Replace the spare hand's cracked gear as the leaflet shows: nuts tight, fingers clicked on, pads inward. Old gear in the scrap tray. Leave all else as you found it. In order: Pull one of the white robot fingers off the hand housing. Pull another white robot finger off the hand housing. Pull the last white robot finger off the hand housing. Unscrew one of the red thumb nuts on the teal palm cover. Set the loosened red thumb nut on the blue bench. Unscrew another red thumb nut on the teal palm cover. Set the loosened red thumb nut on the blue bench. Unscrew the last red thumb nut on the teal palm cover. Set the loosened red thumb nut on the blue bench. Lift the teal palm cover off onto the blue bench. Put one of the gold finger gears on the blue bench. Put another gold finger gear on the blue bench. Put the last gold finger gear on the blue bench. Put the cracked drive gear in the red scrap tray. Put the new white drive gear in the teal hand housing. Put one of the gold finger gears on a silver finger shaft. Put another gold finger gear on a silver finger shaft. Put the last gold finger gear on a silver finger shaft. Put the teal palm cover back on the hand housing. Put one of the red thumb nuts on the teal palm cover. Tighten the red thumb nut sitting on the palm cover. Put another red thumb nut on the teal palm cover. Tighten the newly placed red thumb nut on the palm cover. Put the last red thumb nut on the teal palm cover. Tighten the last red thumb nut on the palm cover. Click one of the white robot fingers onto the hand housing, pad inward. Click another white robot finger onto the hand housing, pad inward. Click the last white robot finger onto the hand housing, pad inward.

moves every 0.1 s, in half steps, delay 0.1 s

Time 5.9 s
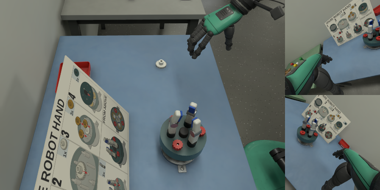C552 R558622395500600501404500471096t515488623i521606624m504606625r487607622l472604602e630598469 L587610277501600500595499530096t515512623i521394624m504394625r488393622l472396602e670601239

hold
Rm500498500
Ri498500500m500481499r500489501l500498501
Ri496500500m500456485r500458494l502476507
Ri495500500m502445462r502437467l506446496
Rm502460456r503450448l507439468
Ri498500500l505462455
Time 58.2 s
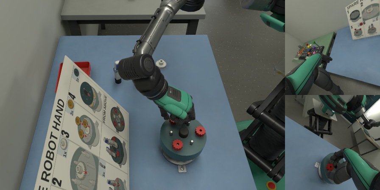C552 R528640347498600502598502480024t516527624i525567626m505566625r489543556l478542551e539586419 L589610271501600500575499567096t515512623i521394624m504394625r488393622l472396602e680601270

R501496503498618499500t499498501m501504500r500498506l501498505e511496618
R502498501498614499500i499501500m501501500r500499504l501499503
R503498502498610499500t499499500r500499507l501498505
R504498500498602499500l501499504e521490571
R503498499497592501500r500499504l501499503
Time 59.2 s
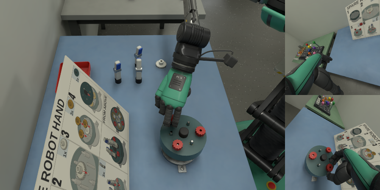C552 R528639347499600502452501412031t515524624i524570625m506570625r490541565l479539559e545582454 L589610271501600500575499567096t515512623i521394624m504394625r488393622l472396602e680601270

R501500498502600501500e484474437
R501500498502610501500
R498500499502616501500e486468390
R498506499502618501500
R498508499503618502500t500501500i500498500m500498500
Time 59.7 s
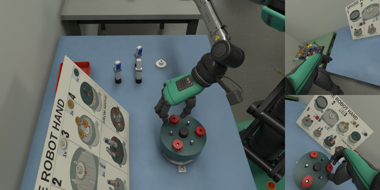C552 R528639347499600499400499493031t515524624i524570625m506570625r490541565l479539559e541576436 L589610271501600500575499567096t515512623i521394624m504394625r488393622l472396602e680601270

R503510499504600500500t500504500i500495500m500495500e501502403
R503508499504578500500e505504429
R502504501503546499500t500504500i500495500m500495500e504506458
Rt500501500i500495500m500495500
Rt500498500i500495500m500498500
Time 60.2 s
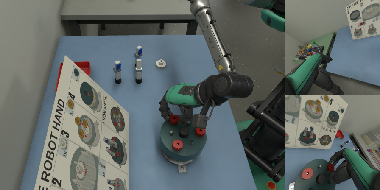C552 R528640346498600500419498559022t515527624i524564625m506564625r490541565l479539559e541576415 L589610271501600500575499567096t515512623i521394624m504394625r488393622l472396602e680601270

Ri500495500m500501500
R500500500502496501500t501508498i499496498m500496498
R503500499500474500500t501517496i498493497m500492497r500500497l500501498
R503500499500446500500t501512498i499496498m500494498l501500497
R502500501498418499500t501512497i499493498m500493498r500500497l501500497e496494570
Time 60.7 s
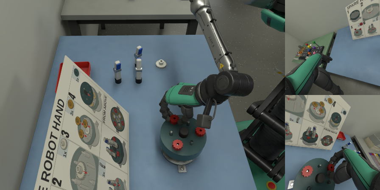C552 R528641346498600501412497547018t515529624i524562625m506563625r490541564l479539558e541576416 L589610271501600500575499567096t515512623i521394624m504394625r488393622l472396602e680601270

R502500501498396499500t501514496i499492497m499492497r500500497l501501497
R502500501500384500500t501517495i498490497m499491496l501500498e502510610
R502500501500382500500t501519494i498489497m499490496r500500497l500500498
R502500501498386499500t501522493i498488496m500489495r500501497l500500498e515526600
R501500503498392499500t501523492l500500498
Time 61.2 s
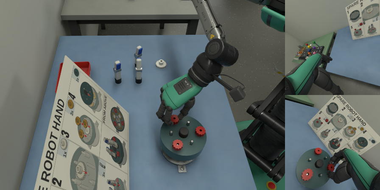C552 R528641346498600502412499452017t516530624i524562625m506562625r490540560l479539554e542578440 L589610271501600500575499567096t515512623i521394624m504394625r488393622l472396602e680601270

R501500503497402501500r500501498l500501498
R501500503498412499500t500522492r500501498
R499500502498418499500e504508516
R499500502498420499500
R499498502498420499500m499488495r500501499l500501499
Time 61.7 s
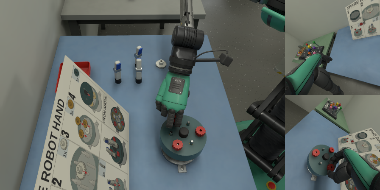C552 R528641347498600502480502402017t515530624i524562625m506562625r490542557l478540552e545583453 L589610271501600500575499567096t515512623i521394624m504394625r488393622l472396602e681601270

R497500501501418498500
R497500501501410498500
R497498501501398498500
R496500500501390498500
R496500500501386498500e483506395
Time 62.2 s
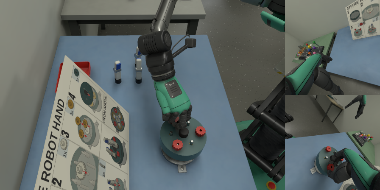C552 R529641347498600502562503422017t516530624i524562625m505562625r490543556l478541551e541586444 L589610271501600500575499567096t515512623i521394624m504394625r488393622l472396602e680601270

R498498499501382498500
R498500499501380498500e499500376
R498498499504394498500
R499494497503416499500
R499492497503446499500
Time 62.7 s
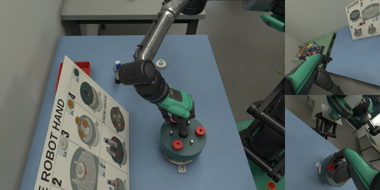C552 R528641347499600501599501513017t515531624i524562625m505563625r490543556l478541551e539587416 L589610271501600500575499567096t515512623i521394624m504394625r488393622l472396602e680601270

hold
R500498500
R500500500502500501500
Rt500521492i497487495
R500498500
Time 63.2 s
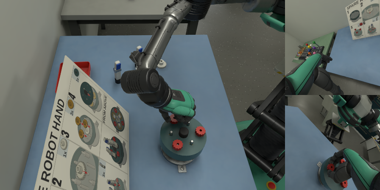C552 R528640347498600502596501529017t515531624i524562625m505563625r490543556l478541551e540587410 L589610271501600500575499567096t515512623i521394624m504394625r488393622l472396602e680601270

R498492499t499516495i498491497m501490496l500501500
R498484499t499513496i499493498m501492496
R495474504500512500500t499510497i499494498m501493497
R489470514500532500500t499509498i499495499m500493497e494484534
R485480526499548497500t500509498i499495499m500494498e493488559
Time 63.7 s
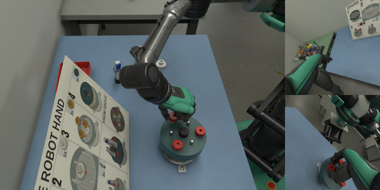C552 R528637347498600502596501526018t513529624i524562625m506563625r490543556l478542551e540586411 L589610271501600500575499567096t515512623i521394624m504394625r488393622l472396602e680601270

R482494534499560497500t501508498e491500574
R479506536498572499500i500496499e496504593
R476514541498582499500t501508498i500497499
R474518545498588499500m500495498
R473524546498588499500
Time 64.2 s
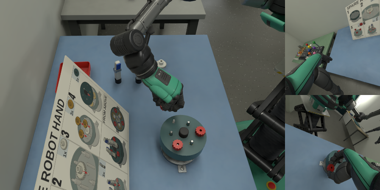C552 R522637357499600501591501460019t513528624i524561625m507563625r490543556l478542551e539586432 L589610271501600500575499567096t515512623i521394624m504394625r488393622l472396602e680601270

R473526546497588501500t501507498
R474526545499588502500e535508602
R474528545499588502500t502507498e542510594
R474528545499588502500e542512583
R474532545499590502500
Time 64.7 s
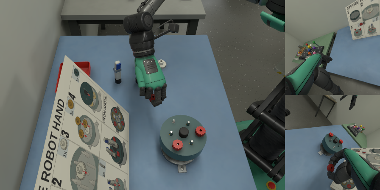C552 R514645369498600501531502405019t514528624i524561625m507563625r490543556l478542551e547589459 L589610271501600500575499567096t515512623i521394624m504394625r488393622l472396602e680601270

R473534542499588502500
R473538542499586502500
R475544543499584502500
R480546534499570502500
R486546524502548501500
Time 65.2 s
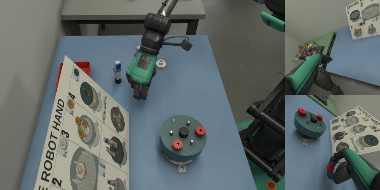C552 R507655380497600502453500412019t515528624i524561625m507562625r490543556l478542551e558593475 L589610271501600500575499567096t515512623i521394624m504394625r488393622l472396602e680601270

R490538513502526501500
R495526504502510501500
R499518502
R501514503i499498499
R502510501t500503499i500499499m500498499
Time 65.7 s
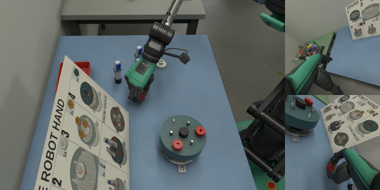C552 R505663382496600503439500421019t515528624i524561625m507562625r490543556l478542551e558594475 L589610271501600500575499567096t515512623i521394624m504394625r488393622l472396602e680601270

Rt500499500i501500500m500501500
Ri500501500
Rt500499500i500502500m500502500
Rt500498500i499503500m500502500
Rt500496500i500504500m500503500
Rm500504500
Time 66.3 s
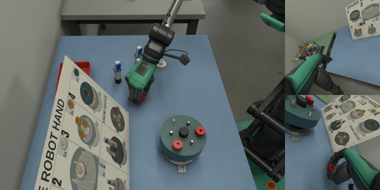C552 R505664382496600503439500421023t514526624i524564625m507565625r490543556l478542551e558594475 L589610271501600500575499567096t515512623i521394624m504394625r488393622l472396602e680601270

Rt501499500i500505500m500504500r500498503l500500503
Rr500498507l500499504
Rr500499505l501497506
Rr500500502l501498503
Rr500500502l500500502
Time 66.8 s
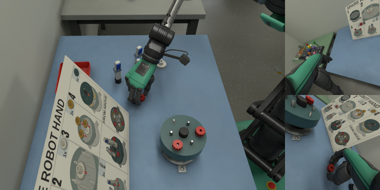C552 R505664382496600503439500421031t515523624i524569625m507569625r490541561l478541554e558594475 L589610271501600500575499567096t515512623i521394624m504394625r488393622l472396602e680601270

Rl500500502
Rr500500502
Rr500500502
R500490500r500500502l501500501
R500474500
R504450498500504500500r500499501
R510426492500508500500l500499501
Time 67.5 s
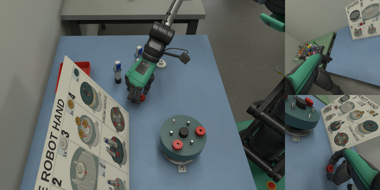C552 R505662382496600503439500421031t515524624i524570625m507570625r490541565l479540559e558594475 L589610271501600500575499567096t515512623i521394624m504394625r488393622l472396602e680601270

R521414475500520500500
R539414458501538498500
R554426439499554497500
R565444425499564497500e440466420
R572460417501570498500e432454388
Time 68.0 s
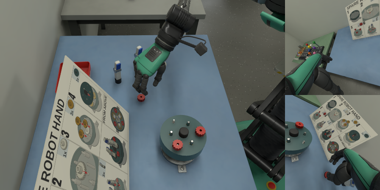C552 R513641374497600503420499441031t515524624i524570625m507570625r490540566l479539560e555591471 L589610271501600500575499567096t515512623i521394624m504394625r488393622l472396602e680601270

R575470416500574500500e435450362
R578476416500576500500e448452337
R577478413500576500500
R576484415500574500500e490460324
R573496420501570498500e514450339
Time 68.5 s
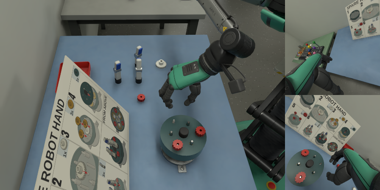C552 R532632352497600501400497505031t515524624i524570625m507570625r490540566l479539560e540580434 L589610271501600500575499567096t515512623i521394624m504394625r488393622l472396602e680601270

R560510438500554500500e526456374
R540524461500536500500e524474416
R518522481498518499500e514486457
R504510493498506499500
hold
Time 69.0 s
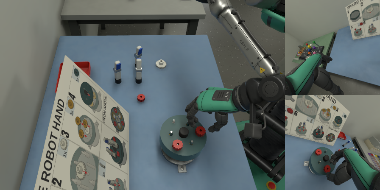C552 R546635337497600501411497546031t515524624i524570625m507570625r490540566l479539560e545571405 L589610271501600500575499567096t515512623i521394624m504394625r488393622l472396602e680601270

hold
R502502501
R500508500500500500500
R499518502e501498494
R500526500e508490491
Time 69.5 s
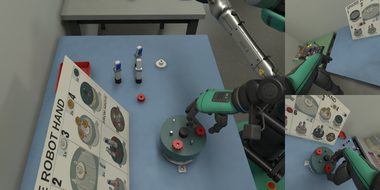C552 R546636337497600500412498547031t515524624i524570625m507570625r490540566l479539560e545571405 L589610271501600500575499567096t515512623i521394624m504394625r488393622l472396602e680601270

R500528500t500501500i500498500m500498500e505494491
R502518501t500503500i500496500m500495500
hold
Rt500503500i500496500m500495500
Rt500503501i500496501m499501500
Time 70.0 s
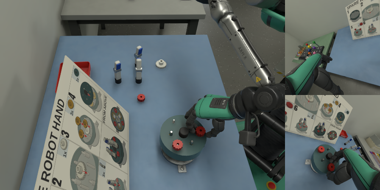C552 R546641337497600500412497547027t515525624i524567625m507567625r490540566l479539560e545570404 L589610271501600500575499567096t515512623i521394624m504394625r488393622l472396602e680601270

hold
Rt500503500i499500500
R500500500t500505500
Rt500502500i500496499m500499500
Rt500508498i500492499m500496499r500501499l500501499
Rt501513496i499489498m500493498r500500497l501500497
